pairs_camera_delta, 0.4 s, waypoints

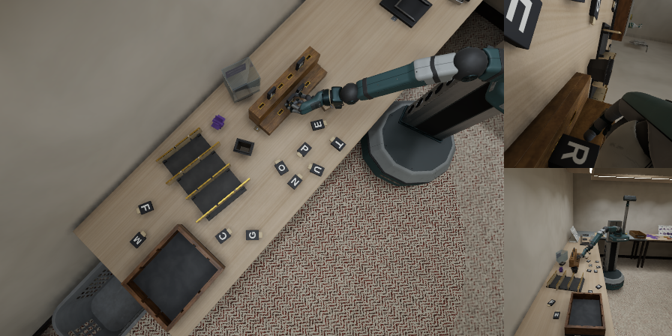R 168 -282 1227, -64 -44 63, -68 70 -20, 30, tips 14 16 124, 15 78 126, 6 44 67. Base. Camera 1221, 0 -19 -98

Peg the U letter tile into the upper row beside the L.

position x=+17 y=+22 z=-25 rotation rx=+0.0 ry=+0.1 rz=-1.9 grip=+5 thumb thumb_x=+2 thumb_y=-6 thumb_z=+0 index index_x=+0 index_y=+5 index_z=+0 middle middle_x=+0 middle_y=-1 middle_z=+7 | base forward=+0 left=+0 turn_left=+0.0
